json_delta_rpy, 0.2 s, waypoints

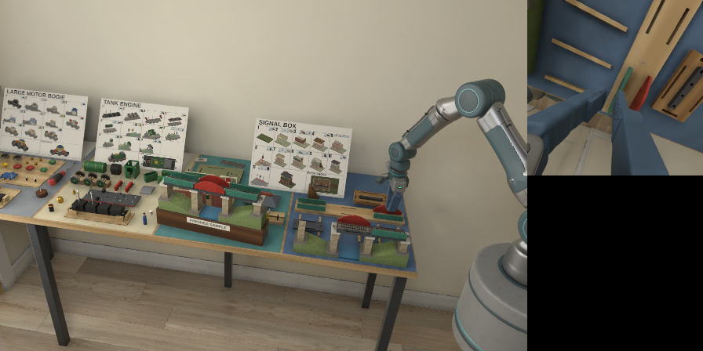R 566 163 81, -2 0 -100, 97 -24 -2, 15. Base. Camera -775 1023 1102, 83 -21 -52, -22 -98 5

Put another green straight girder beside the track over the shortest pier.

{"arm": {"position": {"x": 9.9, "y": -5.5, "z": -13.5}, "rotation": {"roll": -0.1, "pitch": -0.4, "yaw": -8.0}}}
